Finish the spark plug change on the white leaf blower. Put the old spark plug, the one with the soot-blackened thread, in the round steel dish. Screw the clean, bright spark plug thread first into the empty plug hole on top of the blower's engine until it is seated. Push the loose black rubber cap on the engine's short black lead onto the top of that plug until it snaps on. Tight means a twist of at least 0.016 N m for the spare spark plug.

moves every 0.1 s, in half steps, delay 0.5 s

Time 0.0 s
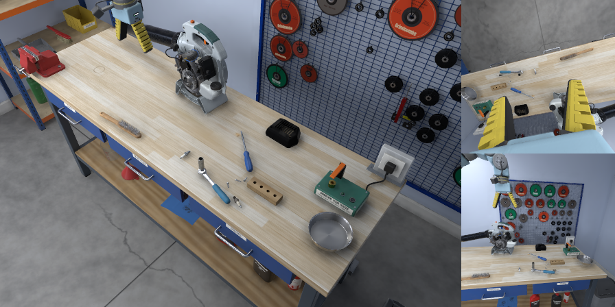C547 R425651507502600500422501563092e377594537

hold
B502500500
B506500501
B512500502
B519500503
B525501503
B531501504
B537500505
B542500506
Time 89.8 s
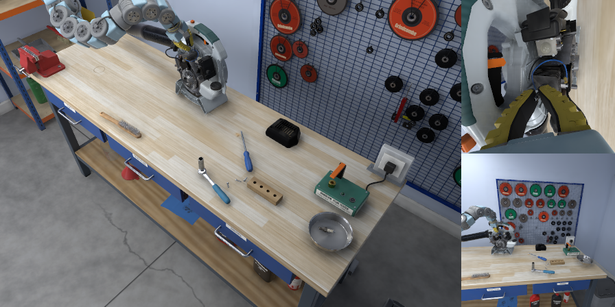C547 R451719617533588533436547440003e378679577

R500500500492466487500
R500500500472418470500
R500500500464406465500e497490494
R500500500464404463500
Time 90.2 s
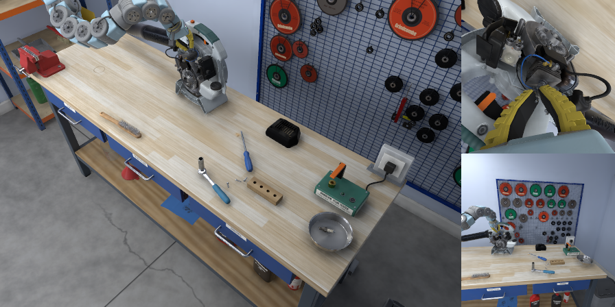C547 R451719617533589531406527523013e379680578

R500500500464402463500
R500500500464402463500
R502500500464404463500e501492496
R500500500464404463500
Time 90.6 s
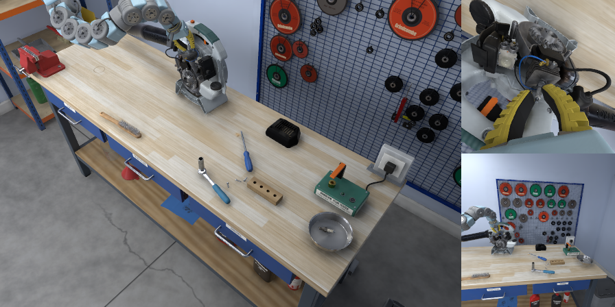C547 R451719617534588532413542475015e378679577

R498500500464406465500
R500498502464408465500
R500498500464408465500
R500500500464408465500e500492498
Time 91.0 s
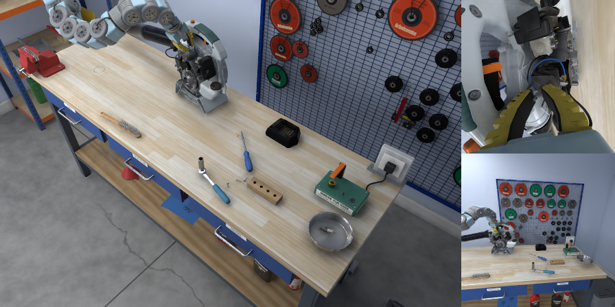C547 R451719617534588533460546421015e378678576

R500500500464406465500
R500500500464404463500
R500500500464402463500
R500500500464404465500e504494499
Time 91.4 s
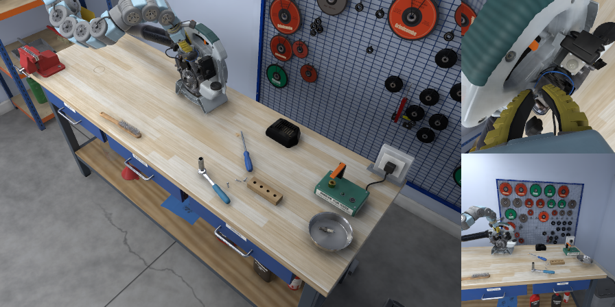C547 R451719617534588533534522409015e378678576

R500500500464404463500
R500500502464402463500
R500500500462404463500
R500500500464404463500e500494498
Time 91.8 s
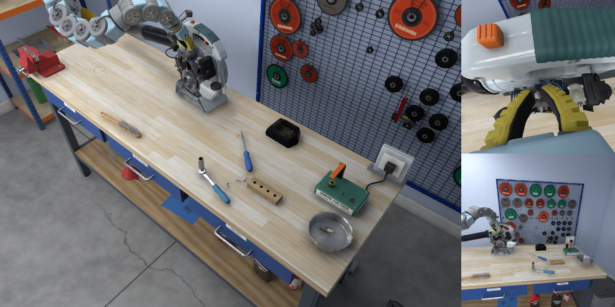C547 R451719617533588534588484455015e378678576

R498500500464404463500
R500498500464404463500
R500500500462404463500
R502500500470422470500
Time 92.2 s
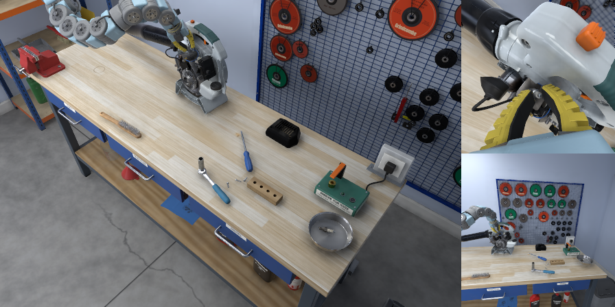C547 R452719617533588533580455540015e379678576

R500500500486460486500
hold
hold
R500500500500500500500
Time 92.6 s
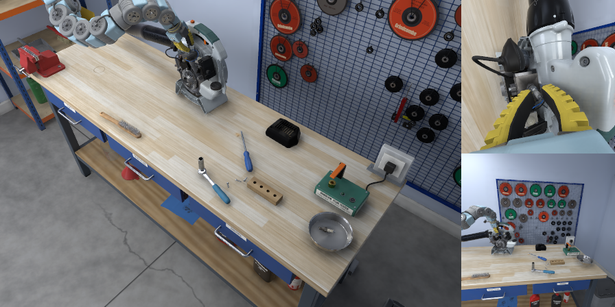C547 R451719617533588533526458587015e378677576

hold
hold
R500500502514542516485e498492500
R500500502530582530500
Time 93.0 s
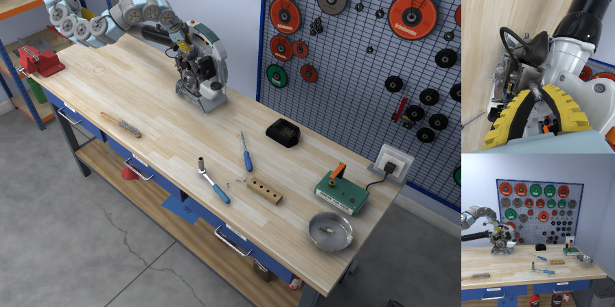C547 R451719617533589533497466594015e379677576

R500500500536596535500
R500500498536596537500
R500502498536596537500e498496500
R500502500538598537500
R500502500538598537500
R500500500538596537500
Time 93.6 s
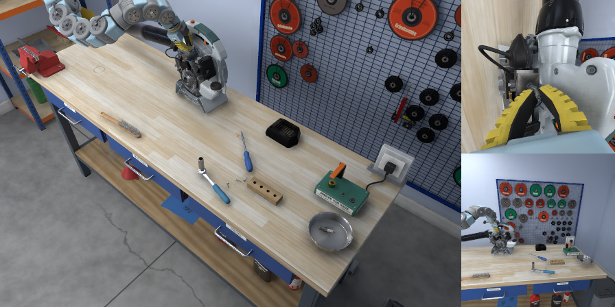C547 R451719617533588533548454575004e379677576

R500500500538596535500
R500500500538598535500e492502497
R500502500538598535500
R500502500538596535500
